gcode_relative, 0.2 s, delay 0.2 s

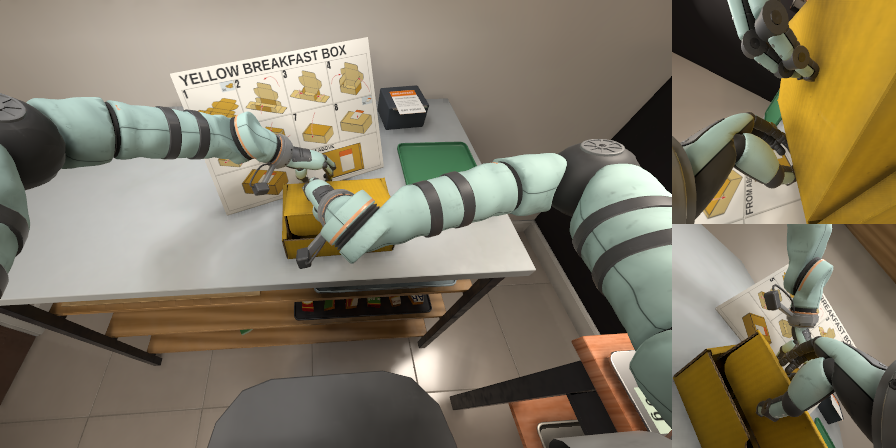R 453 2 974, 33 1 -94, 88 37 31, 52, tips 14 5 105, 18 70 105, 3 69 105. L 575 1 928, 23 -16 -96, -12 97 -19, 26, tips 12 -20 104, 18 -58 105, 3 -58 105. Base. Camera 113 -5 1402, 58 -4 -81, -7 -100 1

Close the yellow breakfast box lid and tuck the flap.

T1 G91 G1 X-5.1 Y-0.8 Z1.3 A2.2 B8.1 C0.5 S39.4
T2 G91 G1 X0.0 Y0.0 Z0.0 A0.0 B0.0 C0.0 S27.0
